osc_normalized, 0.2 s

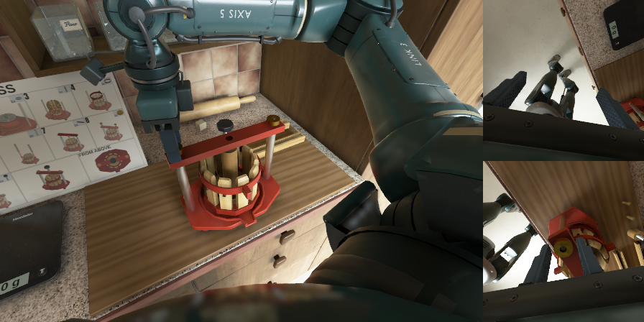R 405 -141 1149, 1 0 -100, 89 -45 0, 40. L 282 281 1244, 0 0 -100, 65 -76 0, 110. Base. Head -38 45. Camera 94 -50 1410, 56 -44 -70, -61 -79 0

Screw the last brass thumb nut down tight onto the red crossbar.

[0.000, 0.000, 0.000, 0.000, 0.001, 0.006, 0.37, 0.000, 0.000, 0.000, 0.000, 0.000, 0.000, -1.00, 0.000, 0.000, 0.000, 0.000, 0.000]
